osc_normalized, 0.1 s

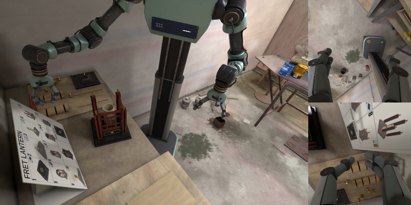R 516 -490 1053, 12 -2 -99, 62 -78 9, 22, tips 0 -20 146, 12 19 147, -12 19 147. L 268 289 1055, 0 0 -100, 0 -100 0, 126, tips 0 75 145, 12 -74 147, -12 -74 147. Base. Camera 989 130 1669, -73 -14 -67, -29 95 11

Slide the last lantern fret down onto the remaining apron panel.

[0.006, -0.016, -0.011, 0.004, 0.001, 0.000, 0.64, 0.000, 0.000, 0.000, 0.000, 0.000, 0.000, 0.000, 0.000, 0.000, 0.006, -0.018, 0.003, 0.004, 0.001, 0.000, -1.00, 0.000, 0.000, 0.000, 0.000, 0.000, 0.000, 0.000, 0.000, 0.000, 0.062, -0.051, -0.037]
